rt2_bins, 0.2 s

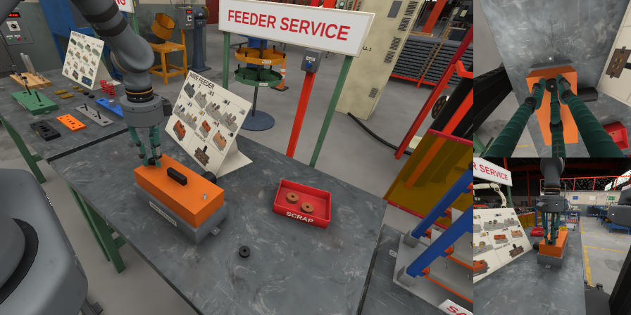R 412 257 951, 0 0 -100, 75 67 0, 27. Base. Camera 178 -286 1385, 60 53 -60, 70 -71 7

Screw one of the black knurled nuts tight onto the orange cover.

0 128 128 128 128 128 37 217 128 128 128
